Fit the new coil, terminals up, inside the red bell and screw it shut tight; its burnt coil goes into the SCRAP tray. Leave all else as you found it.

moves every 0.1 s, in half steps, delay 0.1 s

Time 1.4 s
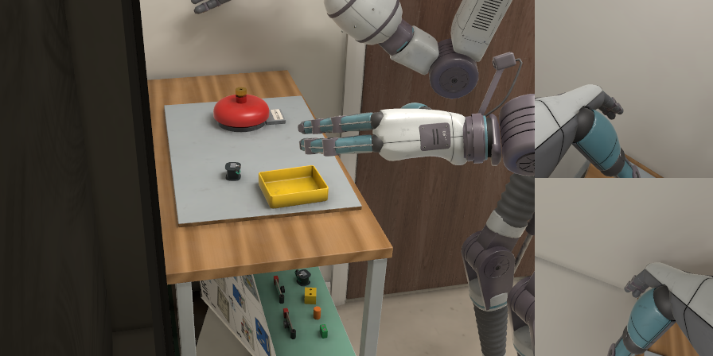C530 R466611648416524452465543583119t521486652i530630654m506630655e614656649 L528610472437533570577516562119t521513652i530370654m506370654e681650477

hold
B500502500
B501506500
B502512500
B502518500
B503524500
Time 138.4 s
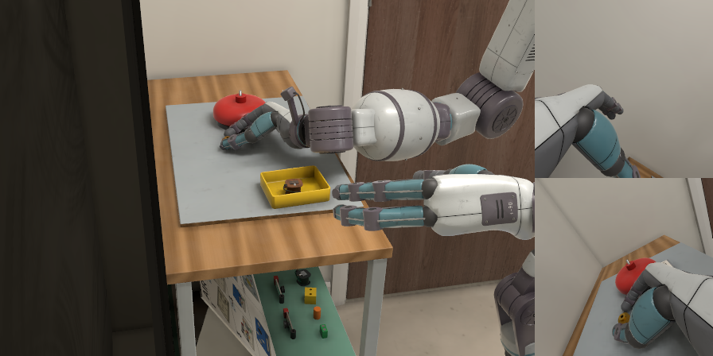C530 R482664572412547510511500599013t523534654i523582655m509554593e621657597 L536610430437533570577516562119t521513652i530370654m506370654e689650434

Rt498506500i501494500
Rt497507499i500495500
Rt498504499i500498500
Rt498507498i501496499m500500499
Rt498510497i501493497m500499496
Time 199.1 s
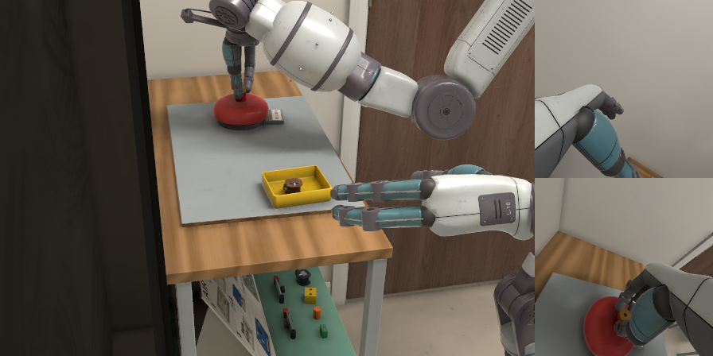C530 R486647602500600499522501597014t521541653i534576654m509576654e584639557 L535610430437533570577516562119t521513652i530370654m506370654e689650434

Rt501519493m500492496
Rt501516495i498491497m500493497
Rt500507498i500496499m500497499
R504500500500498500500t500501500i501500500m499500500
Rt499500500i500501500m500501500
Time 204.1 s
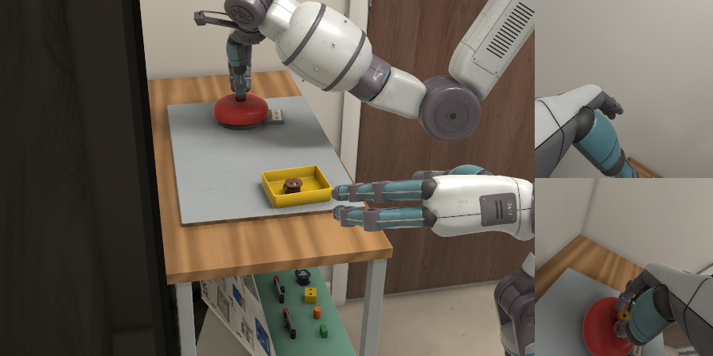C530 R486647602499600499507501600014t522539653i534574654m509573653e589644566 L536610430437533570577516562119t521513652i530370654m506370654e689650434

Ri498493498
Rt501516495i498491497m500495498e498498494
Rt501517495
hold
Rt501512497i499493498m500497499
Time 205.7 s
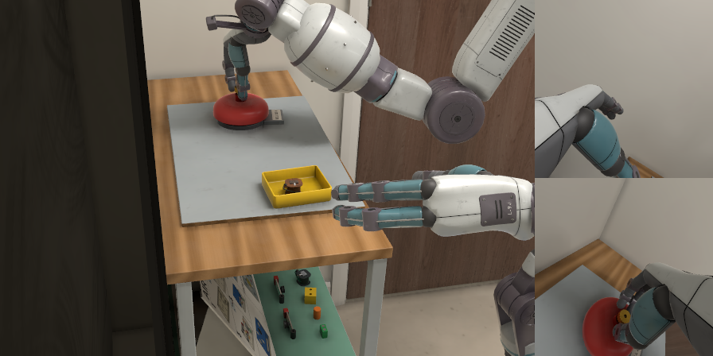C530 R486647603501600500466500594028t522533653i534582654m509581654e595649573 L536610430437533570577516562119t521513652i530370654m506370654e689650434

R500500500498388504500m500501500e555522611
R500500502498390504500
R500498502498390504500
R500496502496390504500t500501500
R500498500496390504500
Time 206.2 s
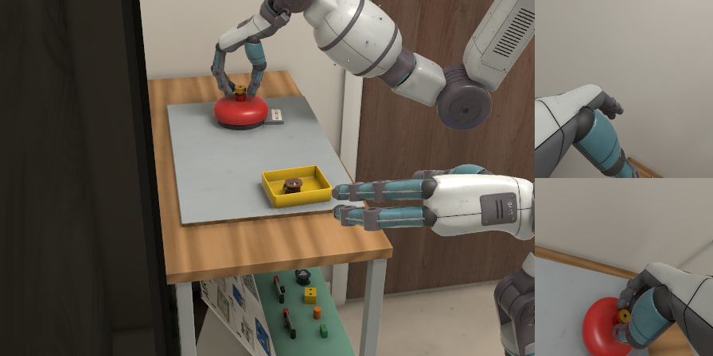C530 R486648602501600502402501519029t522533653i534582654m509582654e607653602 L536609430437533570577516562119t521513652i530370654m506370654e689650434

R500498500496388502500e481460607
R500498500496388502500
R498496500494390502500e446446576
R498500500496400500500
R498498500496440500500
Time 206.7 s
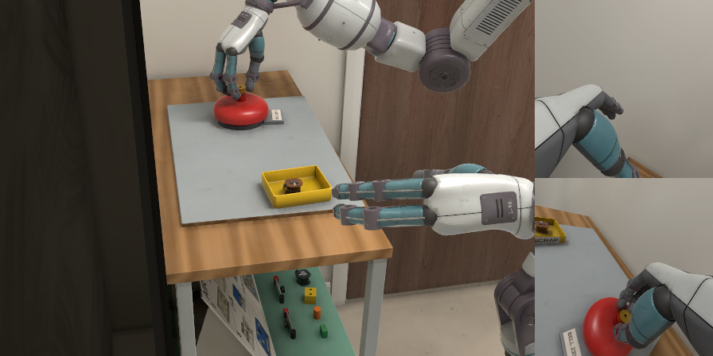C530 R486648602500600502433501426028t522534653i534582654m509582654e601642630 L536610430437533570577516562119t521513652i530370654m506370654e689650434

R498496500496478500500
hold
hold
hold
hold
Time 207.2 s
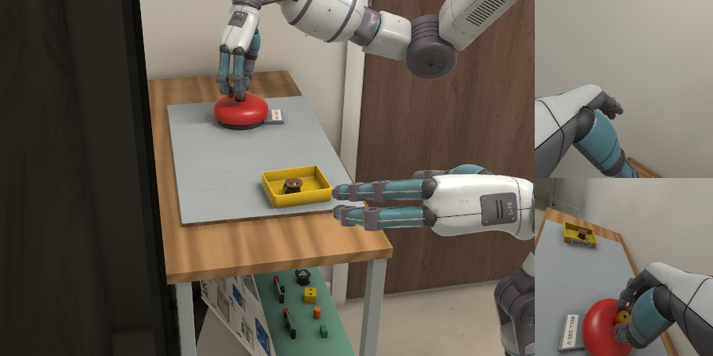C530 R486647602500600500456500410028t522534653i534582654m509582654e595637634 L536609430437533570577516562119t521513652i530370654m506370654e689650434

Rt500504500i500497500m500497500
R500500500500502500500t500505500i500495500m500496500
Rt500505500m500496500
R500500500t500499500i500495500m500495500
Rt500501499i500499500m500499500
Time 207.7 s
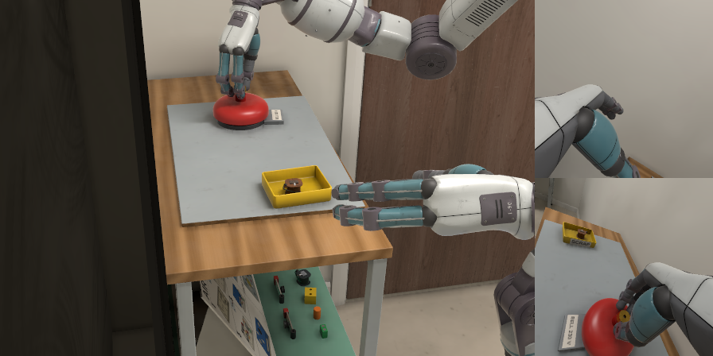C530 R486647602500600500455500411021t522537654i534578655m509578654e596637634 L536610430437533570577516562119t521513652i530370654m506370654e689650434

R500500500500508500500t500510497i499497499m500498499
R500500502500546498500t502522494i498493497m500494497e532528476
R500500502500588498500t503532488i498487495m499488494
R500498500500608500500t505536486i498484494m499486494e558556430
R500498500502610500500t504533486m499487494
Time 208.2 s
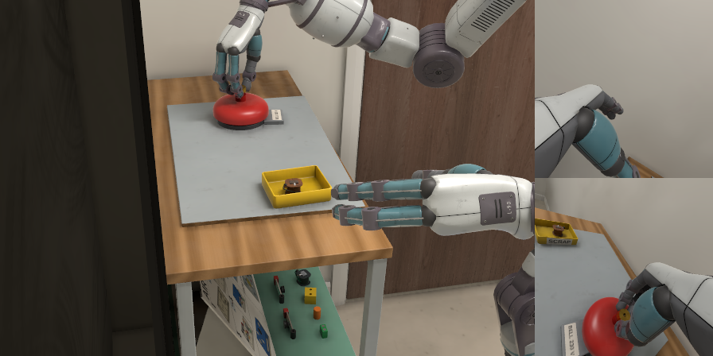C530 R486648603501600500428501431014t521540652i533576654m508575653e601642629 L536610430437533570577516562119t521513652i530370654m506370654e689650434

R498498500502610500500t505532487m500489495e530544400
R496500500502612500500t505529489m500490496
R498500500502612500500t505527490i496486495m500493497
R498500500504612498500t505524492i497487496m500494498
R496500502504610496500t504521493i497490497m500495498
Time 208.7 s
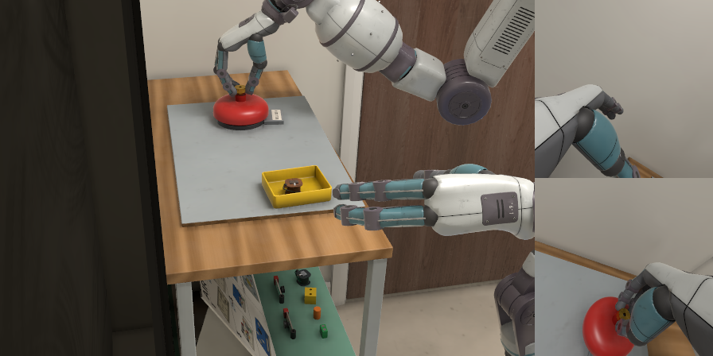C530 R486647602500600498403501526012t520541652i535575654m508573652e608653602 L536609430437533570577516562119t521513652i530370654m506370654e689650434

R496500502504610496500t503519494m501496499
R498500500504612498500t503518494i498491497m501498499
R500500500504612496500t503517494e433462406
R498500500504606496500t503517495i498491497m500498499
R498500502502600496500t503518494e425442404
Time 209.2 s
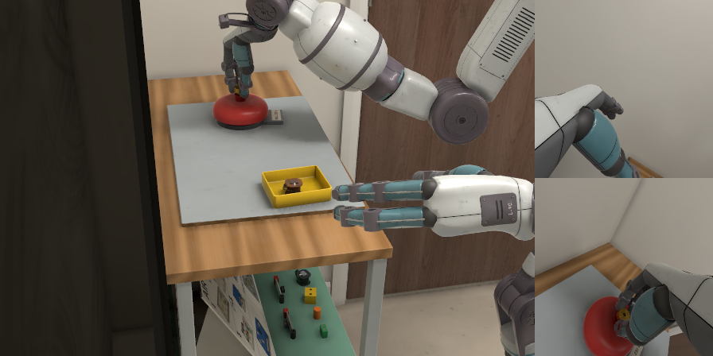C530 R486647602499600498473501596014t521541653i534576654m509573653e595648572 L536610429437533570577516562119t521513652i530370654m506370654e689650434

R500500500502568496500t503520494i498490497m500497499e446452417
Rt504521493i498490497
Rt504519494
Rt504518494
Rt503516495i498490497
